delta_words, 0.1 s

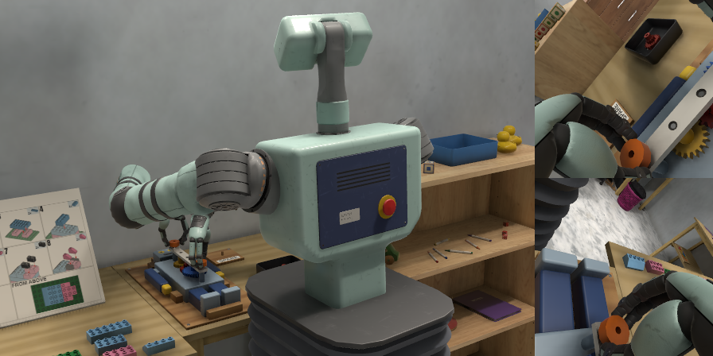R -176 652 1596, 0 100 0, -26 0 -97, 22, tips 12 23 104, 19 57 104, 5 57 104. L -261 652 1738, 0 100 0, -90 0 -44, 26, tips 13 -20 104, 20 -58 105, 6 -57 105. Base. Camera 754, 0 27 96, 100 2 0

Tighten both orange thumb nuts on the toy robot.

R right 0 cw 17 close 16t502514496i499495499m499496498 L near 1 ccw 17 open 5t500503500i500498500m500497500 B500500500
